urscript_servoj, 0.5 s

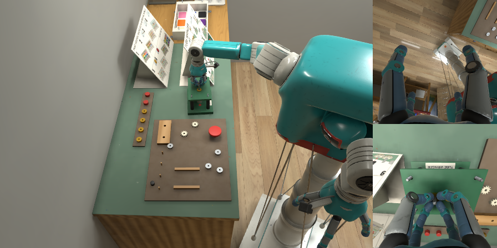R joints -54 20 66 86 57 -87 -62, -202 -663 123, -1 0 -100, 97 -26 -1, 11, tips 0 -12 121, 14 0 122, 0 12 121, -12 0 122. L joints 106 25 -65 79 -74 102 -11, 418 -6 507, 0 0 -100, 0 -100 0, 126, tips 0 73 123, 73 0 123, 0 -73 123, -73 0 123. Torso joints 664. Base. Camera 782 -120 1165, -53 -35 -77, -48 87 -6
servoj([-0.9409, 0.3533, 1.1492, 1.4993, 0.9864, -1.5150, -1.0843]) # right
rq_move(233) # right
set_thumb([0.000, -0.012, 0.121]) # right
set_index([0.014, 0.000, 0.122]) # right
set_middle([0.000, 0.012, 0.121]) # right
set_ring([-0.012, 0.000, 0.122]) # right
servoj([1.8439, 0.4401, -1.1364, 1.3836, -1.2981, 1.7792, -0.1905]) # left
rq_move(0) # left
set_thumb([0.000, 0.073, 0.123]) # left
set_index([0.073, 0.000, 0.123]) # left
set_middle([0.000, -0.073, 0.123]) # left
set_ring([-0.073, 0.000, 0.123]) # left
set_torso([0.664])
set_base([0.000, 0.000, 0.0000])

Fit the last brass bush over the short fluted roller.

servoj([-0.9336, 0.3517, 1.1421, 1.4874, 0.9787, -1.5020, -1.0878]) # right
rq_move(255) # right
set_thumb([0.000, -0.003, 0.116]) # right
set_index([-0.002, 0.000, 0.113]) # right
set_middle([0.000, -0.003, 0.112]) # right
set_ring([0.004, 0.000, 0.112]) # right
